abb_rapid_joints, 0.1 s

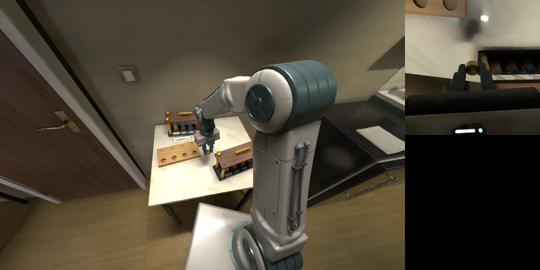R joints -28 21 8 115 -4 55 0, 393 225 133, -14 -12 -98, 63 -78 0, 24. Torso joints 503. Base. Head 13 48. Camera 1 167 693, 65 15 -74, 22 -98 0
MoveAbsJ [-28.0,20.8,7.8,114.8,-4.4,55.0,-0.4], vmax, fine, tool0;
g_MoveTo 24.2;
Set_torso [503.1];
Set_base [0.0,0.0,0.0];
Set_head [12.6,47.9];

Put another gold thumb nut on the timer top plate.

MoveAbsJ [-27.0,16.5,9.3,111.9,-4.9,62.5,-6.5], vmax, fine, tool0;
g_MoveTo 19.3;
